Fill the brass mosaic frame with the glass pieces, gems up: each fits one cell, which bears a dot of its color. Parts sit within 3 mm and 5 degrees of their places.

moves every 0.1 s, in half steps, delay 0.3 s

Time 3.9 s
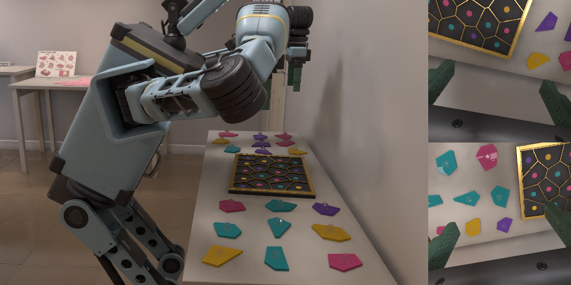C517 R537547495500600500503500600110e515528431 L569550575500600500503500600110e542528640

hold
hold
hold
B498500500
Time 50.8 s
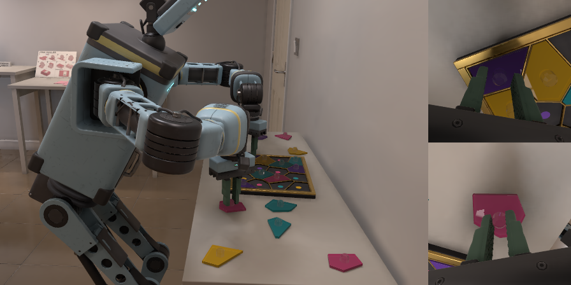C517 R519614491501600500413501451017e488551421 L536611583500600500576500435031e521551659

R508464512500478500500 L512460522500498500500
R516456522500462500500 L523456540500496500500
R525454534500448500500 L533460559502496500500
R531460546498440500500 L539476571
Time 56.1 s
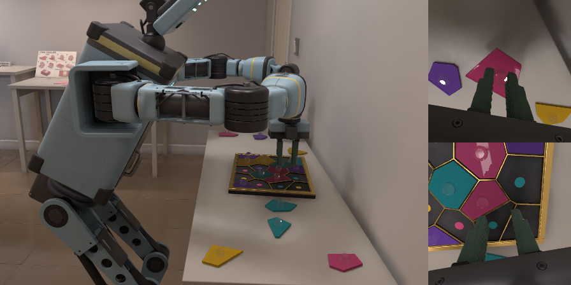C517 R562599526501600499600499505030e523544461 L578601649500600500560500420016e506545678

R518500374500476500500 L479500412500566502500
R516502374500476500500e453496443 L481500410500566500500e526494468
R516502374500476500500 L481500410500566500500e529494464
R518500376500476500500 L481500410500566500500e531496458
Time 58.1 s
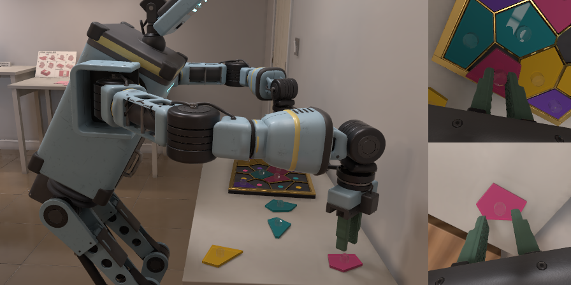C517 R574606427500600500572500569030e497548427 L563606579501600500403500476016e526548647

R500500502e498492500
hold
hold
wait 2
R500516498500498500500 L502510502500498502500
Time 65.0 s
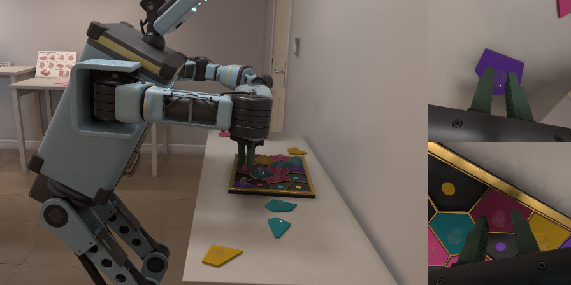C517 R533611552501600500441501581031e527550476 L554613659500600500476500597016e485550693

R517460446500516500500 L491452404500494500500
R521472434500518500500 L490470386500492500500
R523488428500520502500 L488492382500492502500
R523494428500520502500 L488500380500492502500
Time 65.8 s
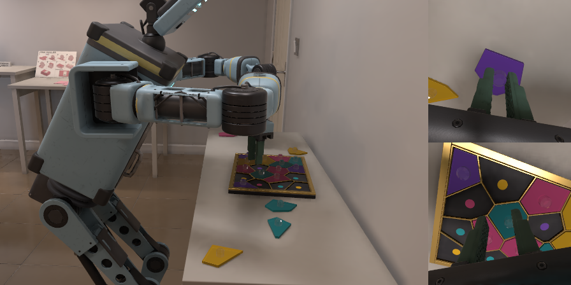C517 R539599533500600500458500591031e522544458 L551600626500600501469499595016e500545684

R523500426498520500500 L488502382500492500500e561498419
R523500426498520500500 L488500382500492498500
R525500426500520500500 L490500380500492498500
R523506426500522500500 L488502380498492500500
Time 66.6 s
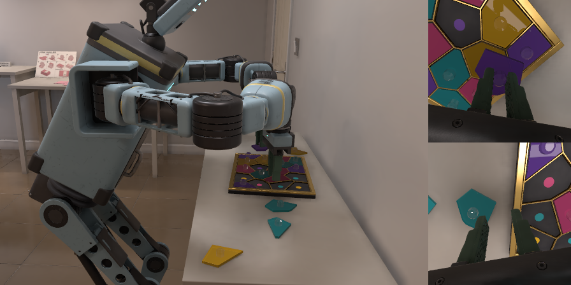C517 R549600501500600500488500599031e507545436 L546600574500600501457499590016e526545649

R502518492498508500500 L498524482498496498500
R500510498498504500500 L500514496
R500504500 L500506500500500500500
hold
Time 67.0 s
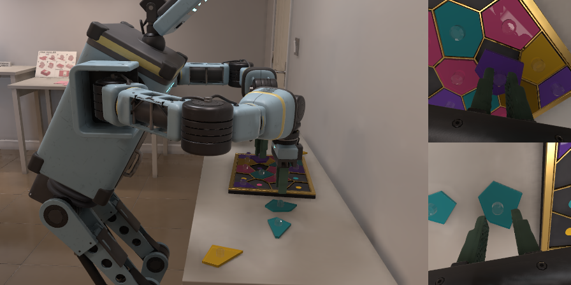C517 R552604492500600500500500600031e503547432 L544604559499600501453499589016e530548634

hold
R502514500502500498500 L498508500e500496500
R504528500 L498516500500502498500
R502532498 L498516500
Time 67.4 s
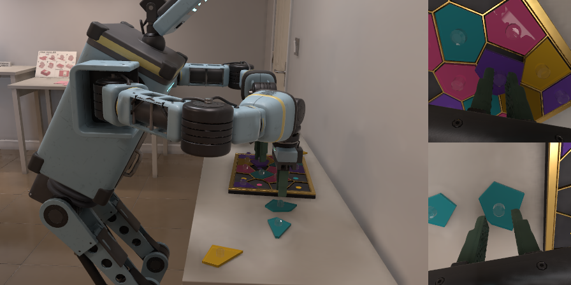C517 R552606491500600499502501600031e503547432 L544606558500600500452500588016e530549634

R502528500 L500514500
R500522500 L500512502
R498514500 L500512502
R500506500
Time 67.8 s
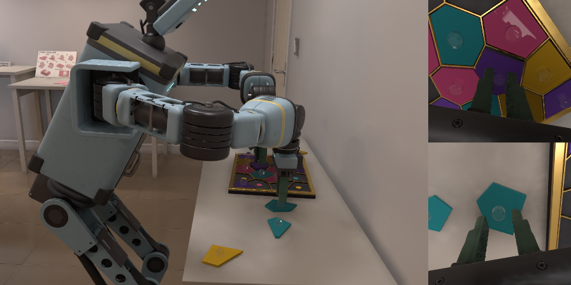C517 R552610491500600500502500600031e503549432 L543609558501600500453500588016e530549634

hold
hold
hold
R500502500500500500469 L500500500500500500515
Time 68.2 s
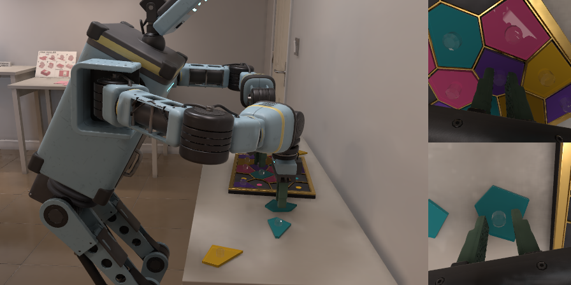C517 R552614491500600500502500600031e503551432 L544611558501600500453500588016e530550634

hold
R500502500 L500498500
R500500500
R500492500 L500490500
R500482502 L502480504
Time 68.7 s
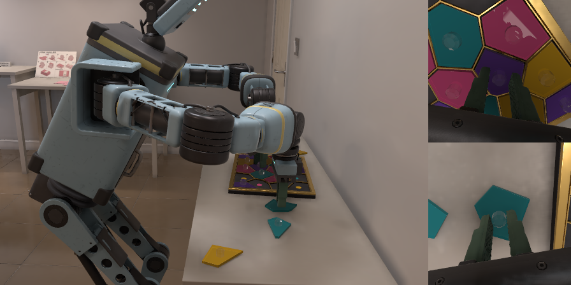C517 R552614491500600500502500600020e503551432 L544611558501600500453500588026e530550634

R504466510500508500500 L512462516500502500500
R510452524500518500500 L525452534500504500500
R519446546500534500500 L547456561500506500500
R527450566500548502500 L561472585500510502500
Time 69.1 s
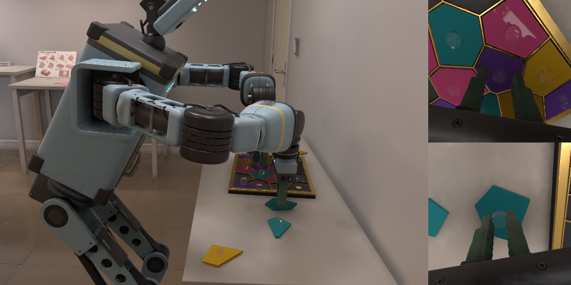C517 R552612491500600500502500600017e503550432 L544609558501600500453500588031e530549634

R533466583500554502500e553480565 L571486595500512502500
R535484589500556500500e553486573 L573496597500512500500
R535494589500558500500e549494577 L573500597500512500500
R537498591500558500500e545498581 L572500597500512500500
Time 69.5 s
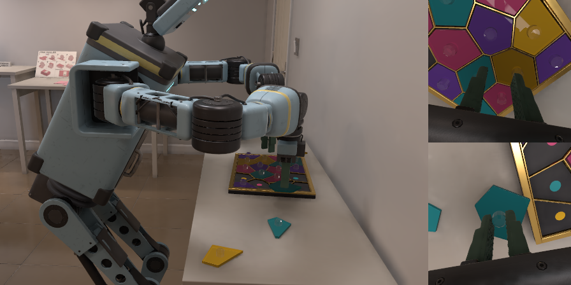C517 R556602500500600500526500597017e510546439 L553600570501600500458500591031e528545643

R537502591500558500500 L572500599500512500500
R535508589500558500500 L571502595502512500500
R527516572500556498500 L559512579502512498500
R519528550500550498500 L543526559500510498500
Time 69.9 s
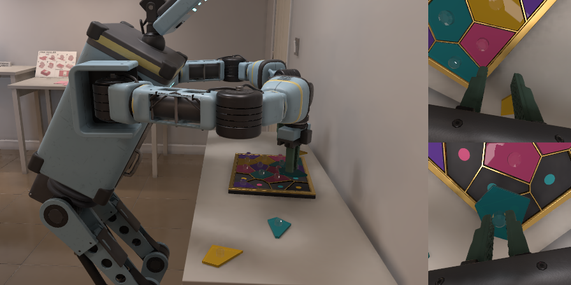C517 R563600517500600500559500581017e521544456 L566600588500600500465500594031e523545654

R512528528502538500500 L525530534500508500500
R506522512502526500500 L512526514
R502512502 L504516502
R500504500500504500500 L500504500
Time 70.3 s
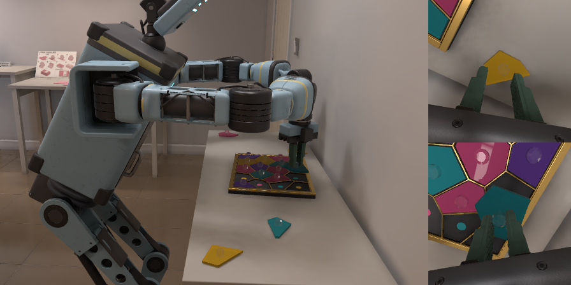C517 R570603535500600500589500546017e526546471 L581602608500600499474501596031e521547658

hold
hold
R500508498 L500514500500502500500
R502516498 L498528498
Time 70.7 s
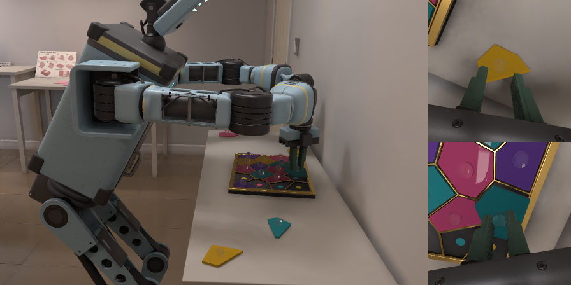C517 R570606537500600500594500535017e527548473 L582606610500600500476500597031e522548658

R502520500 L498534498
R502514500 L498530498
R500512500 L500522500
R500510500 L500514500
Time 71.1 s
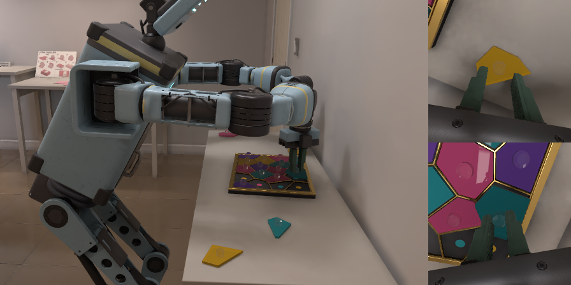C517 R570608536500600500594500535017e527549473 L582609610500600500476500597031e521550658

L500508500
R500502500 L500504500502500500500
L500500500
hold
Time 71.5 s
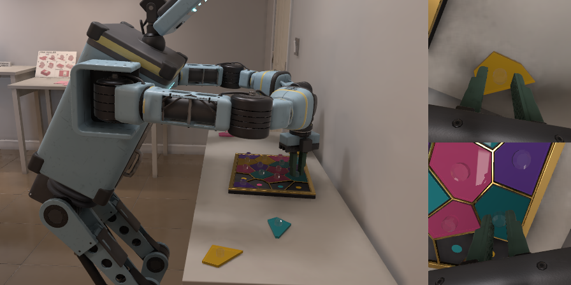C517 R571611536500600500594500535017e527550473 L582614610500600500476500597031e522552658

R500502500500500502514 L500500500500500500469
hold
L500502500
hold
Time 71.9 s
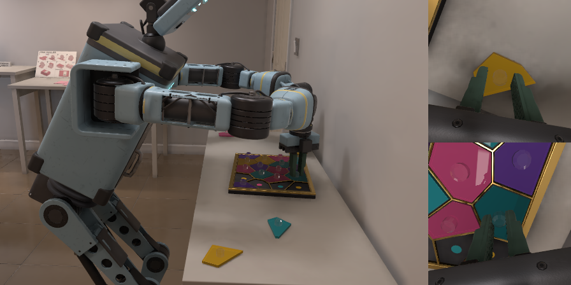C517 R571611536500600500594500535017e527550474 L582614610500600501476499597031e522552657

hold
hold
hold
hold
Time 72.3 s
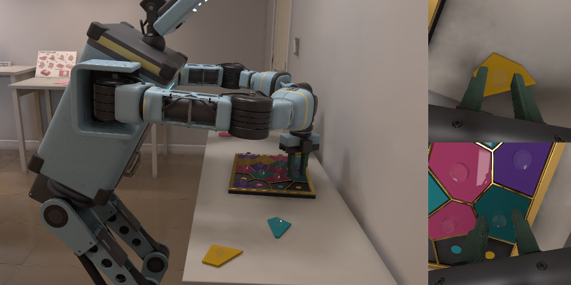C517 R571611536499600500594501535031e527551474 L582614610500600501476499597031e522552657

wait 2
R500498500
R498490498 L500492500
R498480496 L498484498
R490466484 L494468492500492498500
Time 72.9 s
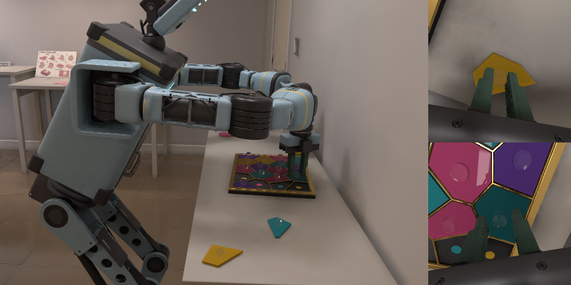C517 R571611537499600500594501535031e527551474 L582614610500600501476499597016e522552657

R480454468500502500500 L488454484500480500500e500472502
R467454439 L477446466498466500500
R453466415500502500500 L465448447498454500500
R445482403500504500500 L455462435500446500500
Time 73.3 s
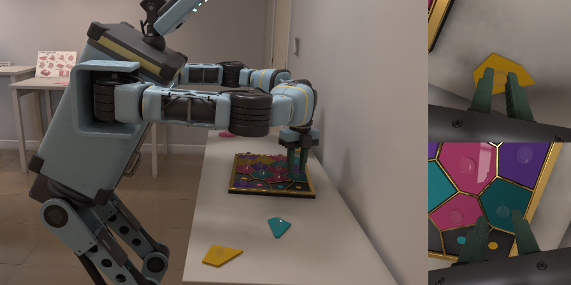C517 R569606534499600500594501535031e526549472 L581610609500600500472500596016e521551658

R444494401e446490399 L451478429500442500500
R444502401500502502500 L449492427500442500500
R444502401500504502500 L449498427498442500500
R444502401 L447500425498440500500
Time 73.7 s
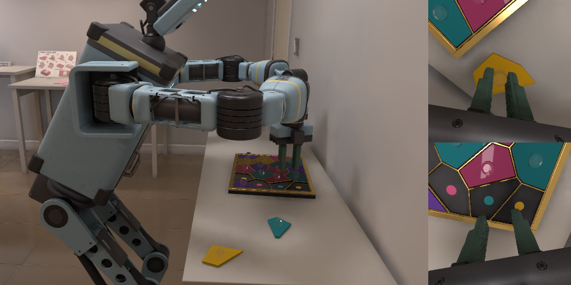C517 R561599519500600500594500533031e520545454 L575601599501600500445500584016e522545657

R444500401 L447500425498440500500
R444500401500502500500 L449500427500442500500
R444500401498504500500 L449500427500442502500
R446500401498504502500 L449500427500440502500
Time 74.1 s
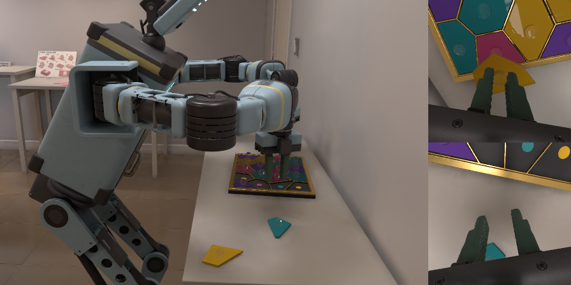C517 R547600495500600501595500531031e505545434 L562599582501600500412501548016e525545651

R446500401 L449500427498440500500e515492448
R446500401500502500500e391496452 L449500427498442498500
R446498401500504500500 L449500427500442500500
R446498401500504500500 L449500427500442500500
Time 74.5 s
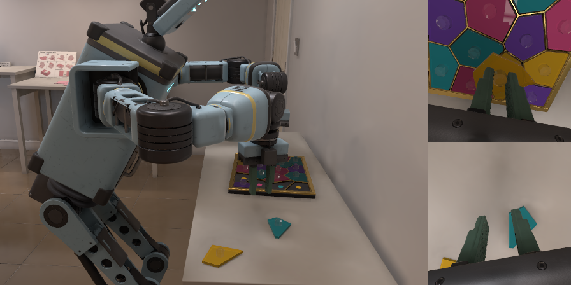C517 R535600474500600500596500529031e485546419 L551600566500600500400500507016e528545641

R446502401 L449502427500440500500
R446500401500502500500 L449502427498440500500
R447504405500504500500 L451506429498442500500
R457516421e424504499 L461518443498444500500
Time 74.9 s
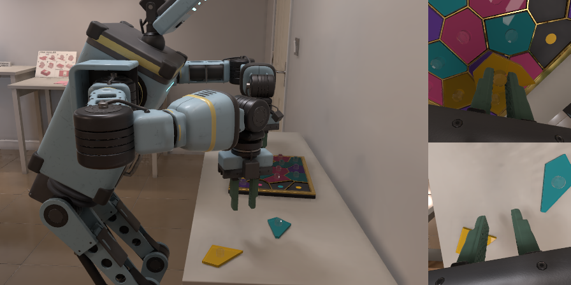C517 R523600452500600500596500527031e462545410 L540600550500600500406500465016e531543629

R469526442498502500500e448506501 L473526460500448500500
R482528468498502500500e470506502 L486528478500462500500
R492522486 L494520490500476500500
R496514494 L498512498500488500500
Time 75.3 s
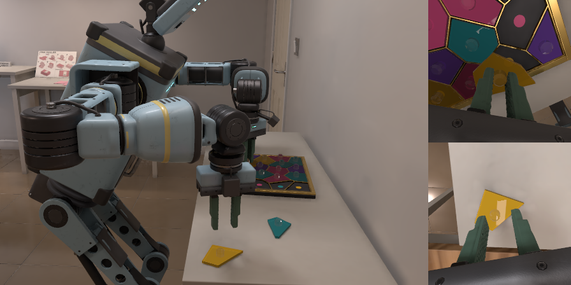C517 R512602434500600501597500525031e441546409 L530602537500600500429500430016e531545615

hold
hold
L500500500500500500500
R502502502 L500502500
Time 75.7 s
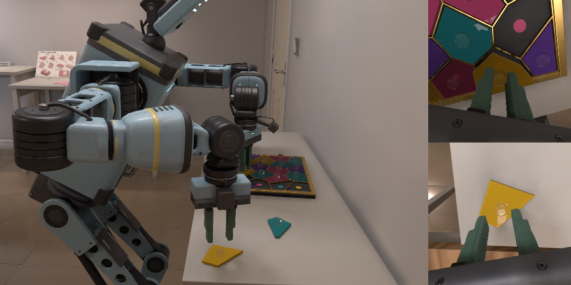C517 R510606430500600500597500524031e437546409 L529606535500600500441500419016e531547612

R504514502 L500512500
R504526500 L498520502498502502500
R502532500 L498520502
R500530500 L500516500
R500522500 L500512500
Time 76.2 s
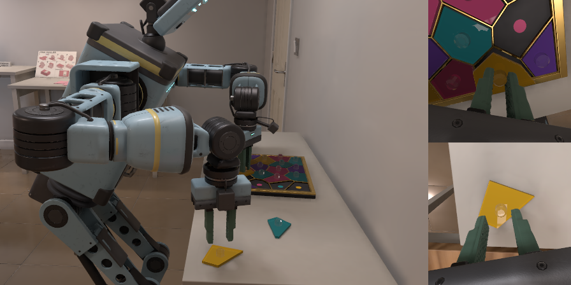C517 R511607431500600500597500524031e437546409 L529607534500600500441500419016e531548612

R500514500 L500510500
L500506500
hold
R500500500502500500500
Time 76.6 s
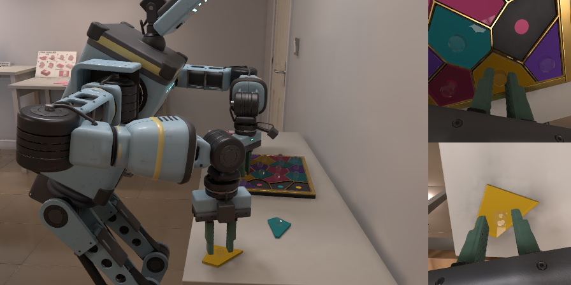C517 R511613430500600500597501524031e438546409 L529611535500600499441499420016e531550612

hold
hold
R500500500500500500469 L500502500500500500514
R500502500 L500500500
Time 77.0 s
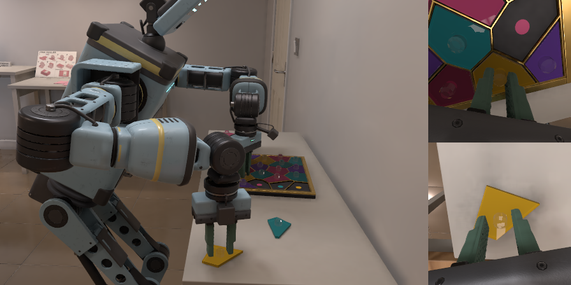C517 R511614431500600500597500524031e438546409 L529611535499600499441499420016e531550612

hold
R500500500
R500496500 L500492500
R502486502500502500500 L500484502
